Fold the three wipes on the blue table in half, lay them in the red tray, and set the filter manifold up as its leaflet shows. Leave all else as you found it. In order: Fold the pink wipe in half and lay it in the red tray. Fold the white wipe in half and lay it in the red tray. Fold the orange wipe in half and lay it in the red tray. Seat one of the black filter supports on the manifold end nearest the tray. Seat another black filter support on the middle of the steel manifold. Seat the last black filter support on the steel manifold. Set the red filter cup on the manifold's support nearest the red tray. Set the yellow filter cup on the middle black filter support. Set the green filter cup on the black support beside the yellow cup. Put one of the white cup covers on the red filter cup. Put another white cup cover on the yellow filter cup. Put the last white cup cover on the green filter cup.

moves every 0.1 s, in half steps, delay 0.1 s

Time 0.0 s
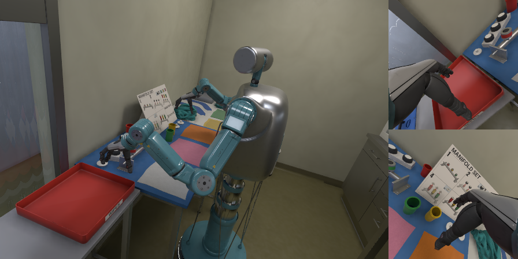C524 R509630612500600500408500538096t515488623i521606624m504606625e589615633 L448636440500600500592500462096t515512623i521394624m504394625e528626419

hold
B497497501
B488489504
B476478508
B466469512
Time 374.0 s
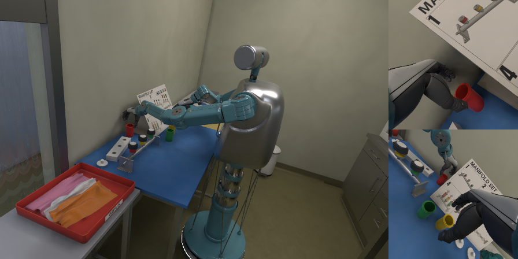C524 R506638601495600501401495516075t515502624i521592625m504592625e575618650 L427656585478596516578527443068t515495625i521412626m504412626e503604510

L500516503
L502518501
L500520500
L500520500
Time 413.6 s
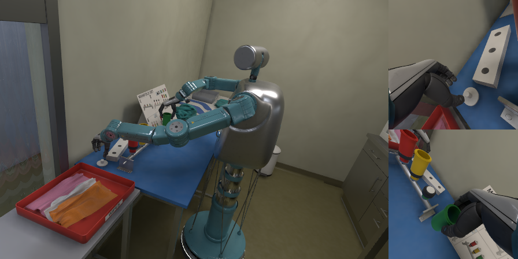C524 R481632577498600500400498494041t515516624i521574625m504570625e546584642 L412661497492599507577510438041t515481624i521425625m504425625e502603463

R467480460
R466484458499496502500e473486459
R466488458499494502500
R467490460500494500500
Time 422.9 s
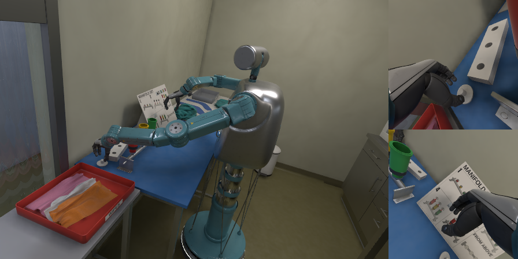C524 R490634617497600500400497509042t516518625i521575626m504575626e571584664 L413668498492599507577510438041t515481624i521425625m504425625e502605467

R527534569500506500500 L500510500
R525536565500506500500 L500508500
R525536562501506498500 L500508500
R523536558501506498500 L500508500
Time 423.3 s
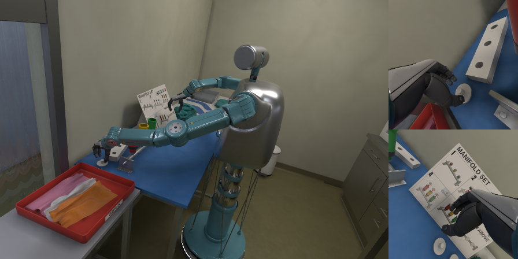C524 R496642631498600501401497514042t516518625i521575626m504575626e581585669 L413670497492599507577510438041t515481624i521425625m504425625e502605468

R521538557500506500500 L500508500
R520540554 L498508499
R518542550500504500500 L498506499
R515544540500504500500 L500506500
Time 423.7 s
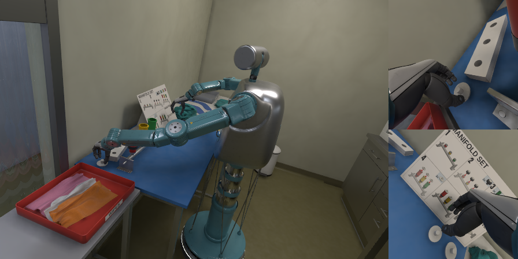C524 R500649641498600501401497516042t516518625i521575626m504575626e589586671 L413671497492599507577510438041t515481624i521425625m504425625e501605470

R509544529500504500500 L500506500
R505542513 L500506500
R502540504 L500506500
R500538500e491510496
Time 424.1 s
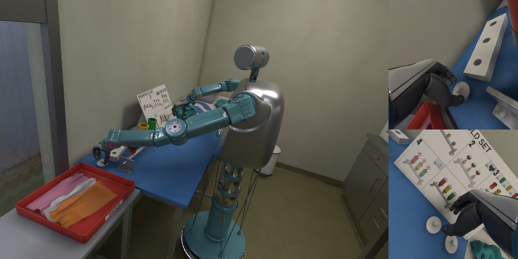C524 R501659646498600500402498519042t516518625i521575626m504575626e590590671 L413673497492599507577510438041t515481624i521425625m504425625e501606471

R500534500 L500504500
R497518500
hold
R500500500
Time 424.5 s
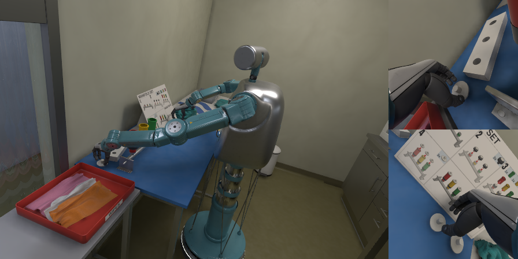C524 R501663646498600501402498519042t516518625i521575626m504575626e589591670 L413673497492599507577510438041t515481624i521425625m504425625e501606472

hold
hold
hold
R498504499 L500500500t500495500i500504500m500505500
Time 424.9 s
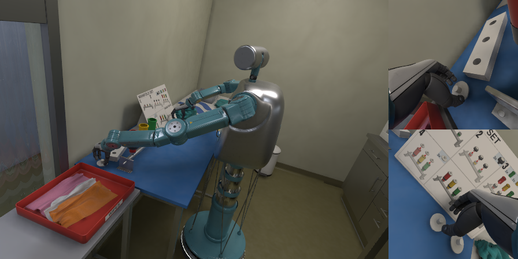C524 R501663646498600501402498519042t516518625i521575626m504575626e589591670 L413673497492599507577510438041t515481624i521425625m504425625e501606472

R497508498 L500498500
R498512496 Li500504500m500505500
R498516496 Lt500496500i500504500m500505500
R498518499 Lt500496500i500504500m500505500
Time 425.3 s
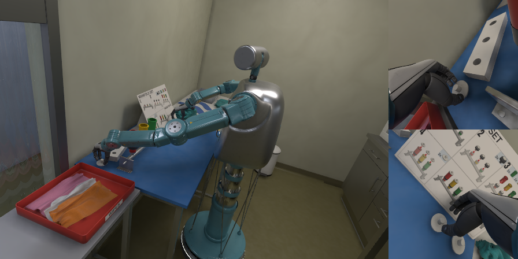C524 R501665646498600501402498519042t516518625i521575626m504575626e588592670 L413673497492599507577510438032t515477624i521429625m504430625e501606471

R498518499 Li500504500m500505500
R498518499 Lt500496500i500504500m500505500
R500520500 Lt500496500i500504500m500505500
R500518500 Lt500501500i500504500m500505500
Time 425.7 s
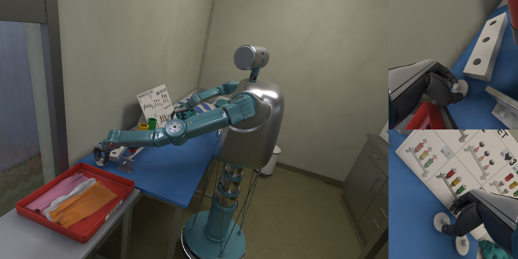C524 R501669645498600501402498519042t516518625i521575626m504575626e588594669 L413673497492599507577510438023t515473624i521434625m504437625e501606471

R500516500 Li500504500m500505500
R499514502 Li500504500m500505500
R499512502 Li500504500m500505500
R500506500 Li500505500m500505500
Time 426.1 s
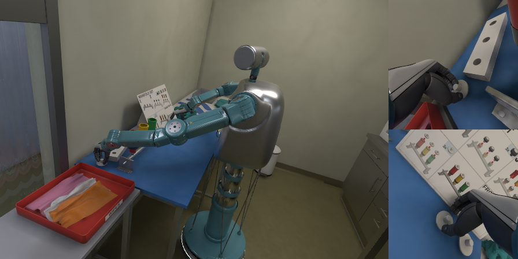C524 R501672646498600501402498519042t516518625i521575626m504575626e587596668 L413673497492599507577510438019t515474624i521438625m504443625e501606471

Li500505500m500505500
Li500505500m500505500
Li500505500
Lt500498500i500503500m500501500
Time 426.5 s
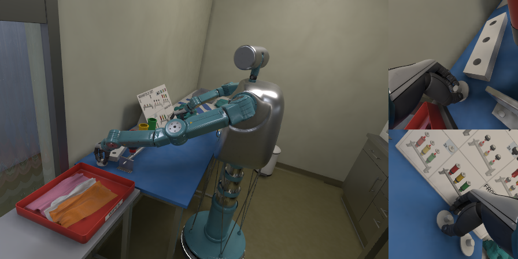C524 R501673646498600501402498519042t516518625i521575626m504575626e587596668 L413673497492599507577510438013t515475624i521443626m504449626e501606471

Lt501493499i500503498m500501499
Lt501489498i500505497m500502498
Lt500493498i500503498m500501499
Lt500492498i499506498m501503499
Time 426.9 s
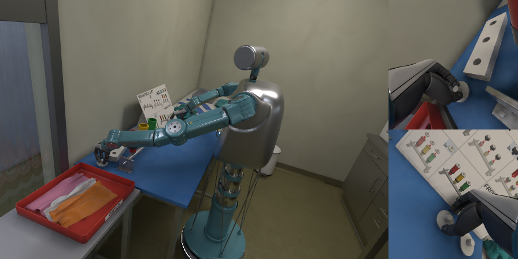C524 R501673646498600501402498519042t516518625i521575626m504575626e587596668 L413673497492599507577510438008t515471624i522445625m504450624e501606471

Rt500505500i500493500m500495500 L500496500t500491498i499508498
L500486500t501490498m500504499
Rt500505500i500493500m500494500 L500478500
Rt499505500i500493500m500494500 L500472500
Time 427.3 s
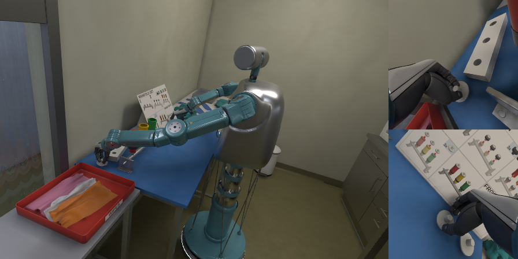C524 R501673646498600501402498519033t516522625i521569626m504571626e587596668 L413671497492599507577510438007t515470624i521446625m504451625e502606469

Rt499505500i500493500m500494500 L500468500e505486469
Rt500505500i500493500m500494500 L502464501
Rt500506500i500493500m500494500 L501460498
Rt500506500i500493500m500494500 L503458500
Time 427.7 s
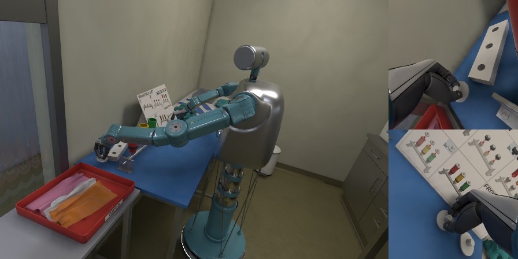C524 R501673646498600501402498519020t515527625i521561626m504564626e587596668 L413664497492599507578510438007t515470624i521446625m504452625e502603463

Rt500505500i500493500m500494500 L503454500
Rt500501499i500495499m500494499 L503452500
Ri500498499m500494500 L504450498
Rm500495500 L506450499
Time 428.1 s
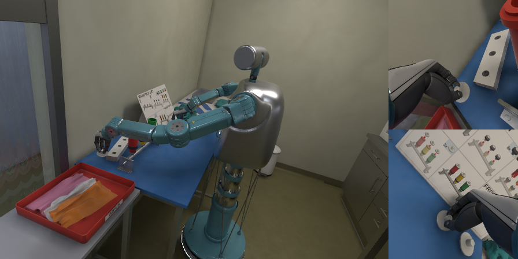C524 R501673646498600501402498519012t515530625i522556627m504556625e587596668 L414655497492599507578510438006t515470624i521446625m504451625e503600457

Rt500502500m500495500 L507446500500498500500
Rt501507499i499493498m500500499 L507442500500496500500
Rt501512497i499489496m500499498 L510442500498494499500
Rt502517495i499486495m500498498 L513442502500494497500
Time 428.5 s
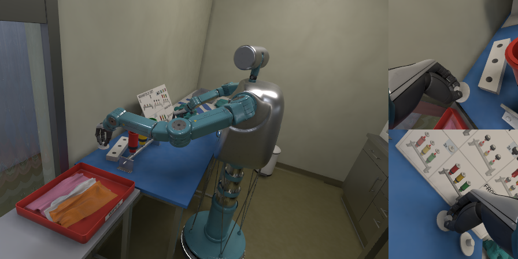C524 R501673646498600501402498519009t515530625i521556626m504552625e587596668 L415643497492599506579510439006t515470624i521446625m504451625e504596452

L516442502
Rt503516495i498486495 L517446500500496500500
L520450502498494499500
Ri498485494 L524452505500492497500
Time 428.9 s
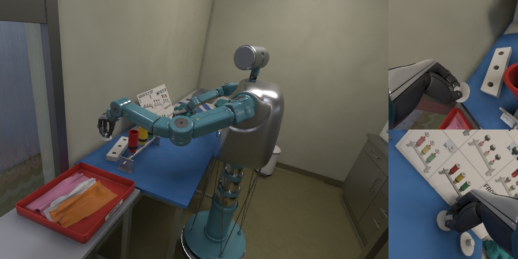C524 R501673646498600501402498519006t514532624i522556626m504551624e587596668 L418632497492600505581509442006t515470624i521446625m504451625e505591447

L529454511500492497500i499508497
L537456514500492497500t501490497m501503498e508478479
L542462517498492496500e507476480
L545470520498492496500t501489497i499509496e508482481
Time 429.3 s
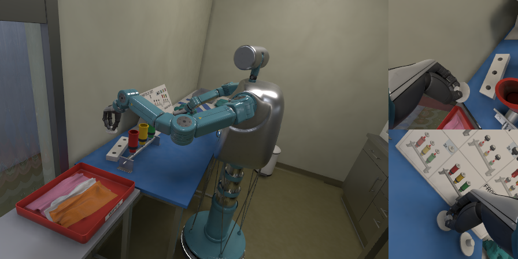C524 R501673646498600501402497519006t514532624i522556626m504551624e587596668 L427621500494600504585507448006t515470624i521446625m504451625e507587443

L545480520497492498500t500487497i499510496e508492486
L545490520497492498500t501486496i499511495m500504498
L544496517498490499500
Rt505515495 L546500518498490499500
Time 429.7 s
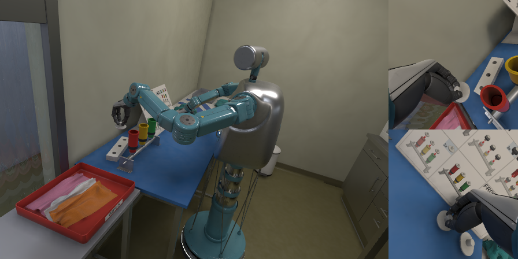C524 R501673646498600501402498519006t513532624i522555626m504551624e587596668 L435618503495600502588505453006t515470624i521446625m504452624e509586440

L543500519497492498500i499510496
L537500517496494499500
L530502516496494499500
L522508513t500491498i499508497m501502499
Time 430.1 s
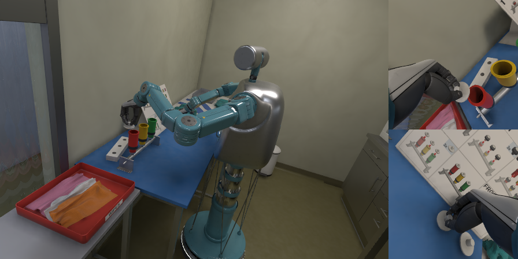C524 R501673646498600501402498519006t514532624i523555626m504550624e587596668 L443618507495600499591504458006t515469624i521446625m504452624e509586439

L516512512
L513520509
L508518506
L503510502
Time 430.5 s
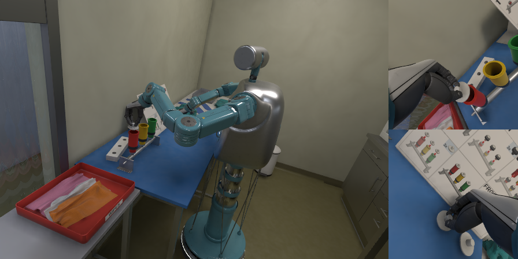C524 R501673646498600501402498519006t514532624i523556626m504550624e587596668 L447622509496600498591503459007t515470624i521446625m504451625e510588439

hold
hold
Rt506515496i497485494
L500500500500498500500
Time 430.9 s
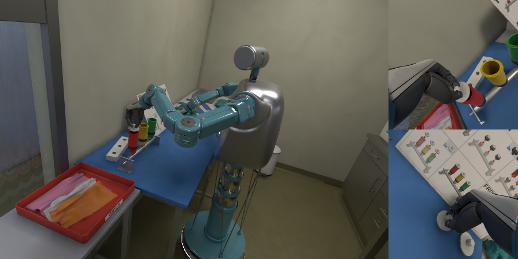C524 R501673646498600501402498519006t514532624i522556626m504550624e587596668 L447622509496600498591503459007t515470624i521446625m504451625e510588439

hold
hold
hold
hold
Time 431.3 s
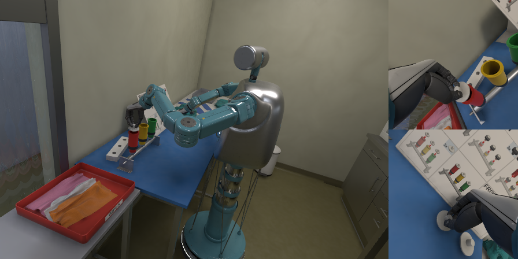C524 R501673646498600501402498519007t517531625i520556626m504550623e587596668 L447622509496600498591503459007t515470624i521446625m504451625e510588439

Rt502516495
L500500500501500498500
hold
L498500499502500497500
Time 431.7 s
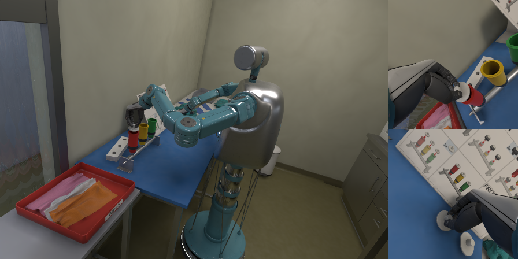C524 R501673646498600501402498519007t516531624i520556626m504550623e587596668 L447622509496600499591503459007t515470624i521446625m504451625e510588439

L498502499504500498500
hold
L500504500501500498500
Rt501516495 L500504500502500497500
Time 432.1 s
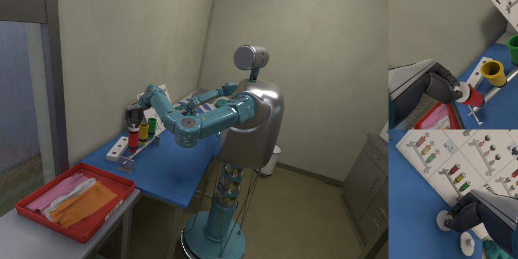C524 R501673646498600501402498519007t516531624i520556626m504550623e587596668 L447623509498600501591502459007t515470624i521446625m504451625e510588439

L500504500
L501504498504500498500
L500506500
L500508500
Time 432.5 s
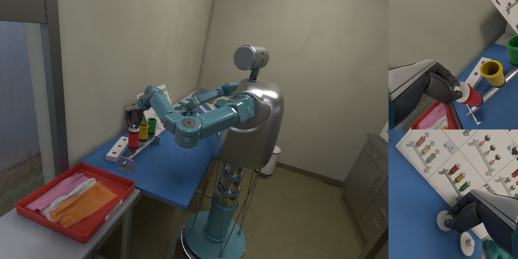C524 R501673646498600501402498519006t515532624i520556626m504550623e587596668 L447624509499600503591502459007t515470624i521446625m504451625e510588438

L500508500
L500508500
L500508500
L500510500
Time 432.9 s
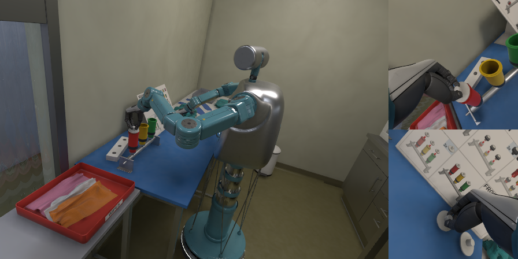C524 R501673646498600501402498519006t515532624i520556626m504550623e587596668 L447625509499600503591502460007t515470624i521446625m504451625e511589438

L500508500
L500506500
L500504500
L500504500
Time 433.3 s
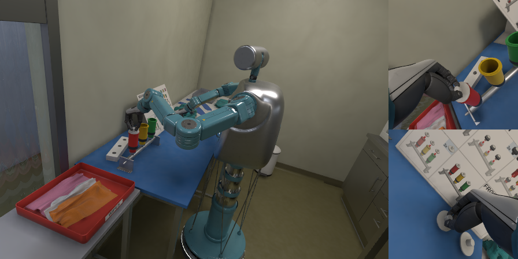C524 R501673646498600501402498519006t515532624i520556626m504550623e587596668 L447627509499600503591502460007t515470624i521446625m504451625e511589438

Rt501516495i500484494
Lt501489497m500503498
L500502500t501487496m500504498
Lt501486496i499509497
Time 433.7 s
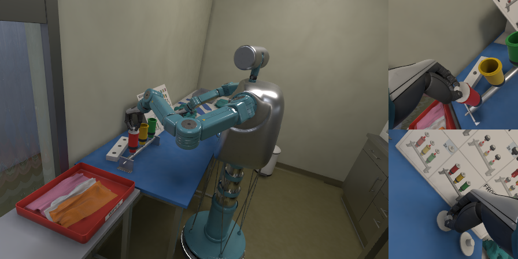C524 R501673646498600501402497519006t514532624i521556626m504550624e587596668 L447627509499600503591502460006t515470624i521446625m504451624e511589438

Lt501485496i499510496
Lt501486496
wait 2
Lt501493498i499505498m500502499
Lt500499500i500500501m500500501
Lt500501500i500499500m500499500
Lt500502500i500499500m500498500
Lt500502500i500498499m500497499
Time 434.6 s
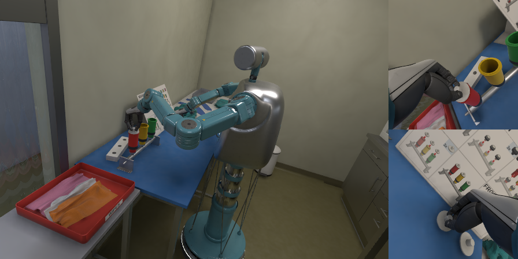C524 R501673646498600501402497519006t514532624i521556626m504550624e587596668 L447627509499600503591502459009t516471624i521444626m504451625e511589438

Lt500502500i500497500m500496500
Lt500507500i500488499m500486500
Lt500512500i500485500m500480501
Li500486500m500481501
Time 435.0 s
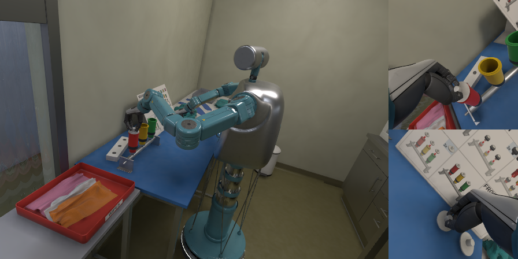C524 R501673646498600501402498519006t514532624i521556626m504550624e587596668 L447627509499600503591502459021t515476624i521437625m504442625e511589438

Lt500505500
Lt500499500
hold
hold
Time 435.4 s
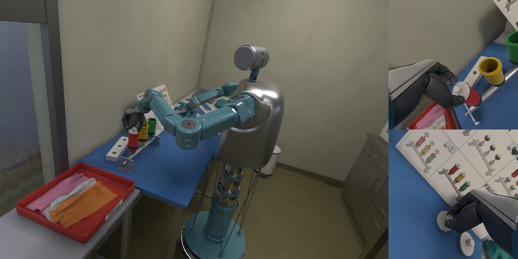C524 R501673646498600501402498519006t514532624i521556626m504551624e587596668 L447627509499600503591502459040t515481624i521426626m504426626e511589438

hold
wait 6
R500488500 L500492500
R500474500 L500482500
R500464500 L500474500
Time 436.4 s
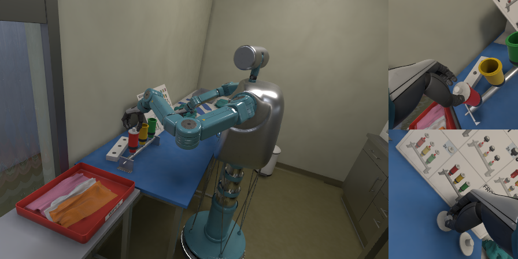C524 R501670645498600500402498519006t513532624i521556626m504551624e588595669 L447625509499600503591502460040t515481624i521426626m504426626e511589438

R500460500 L500472500
R498454496 L498466499
R497450493500498500500 L500464497
R498448489t504515495m499500500e500472507 L504470488
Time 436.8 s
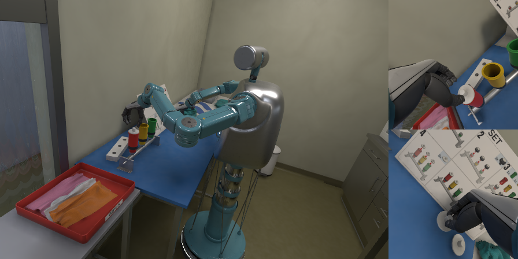C524 R500661645498600501402497518006t513532624i521556626m504551624e589591670 L447619509499600503591502459040t515481624i521426626m504426626e510587438

R496446485500496500500 L508478479500500503500
R494444481 L514482466499500504500
R490444476500496500500 L520486458
R487444466500494500500 L525490451499500504500
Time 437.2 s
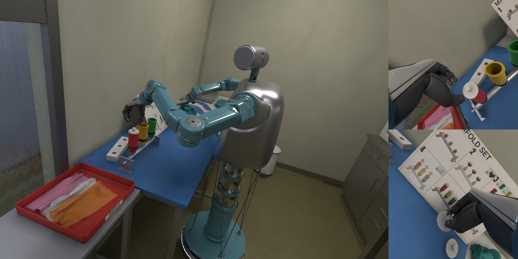C524 R499649641497600501401497516006t514532624i521556626m503551624e588586671 L449614503497600503591504459040t515481624i521426626m504426626e514584433

R484444457500492500500 L528492451499500504500
R482444450500492500500 L526496453
R480446446500492500500 L523500455
R477450442500494500500 L521502456500500500500
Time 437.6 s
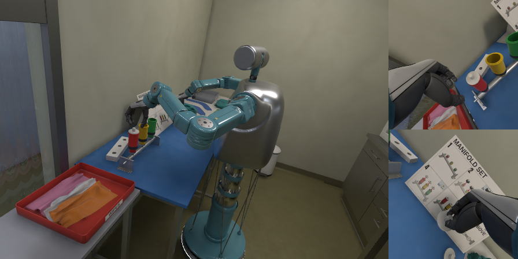C524 R496638631497600501401497510006t514532624i521556626m503551624e582583670 L455613493495600502591506459040t515481624i521426626m504426626e523580424

R475452438500494500500 L521502456
R475456435500492500500e451484480 L522502459
R474460437500490500500e450482477 L521504461502500501500
R473462434500490500500e447484472 L520504465
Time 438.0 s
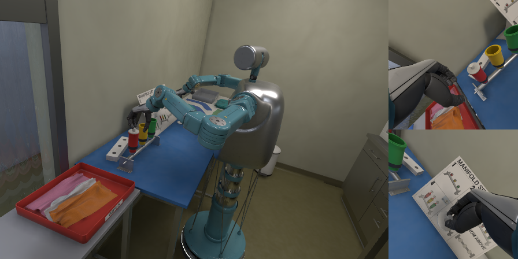C524 R490628618497600501400497505006t514532624i521556626m503551624e571580665 L459614484494600503591506460040t515481624i521426626m504426626e533574418

R471464430499490502500e446484469 L519506467
R469466426499490502500 L516506470
R470468425500490500500 L515508472500500500500
R470470422500488500500 L513506475
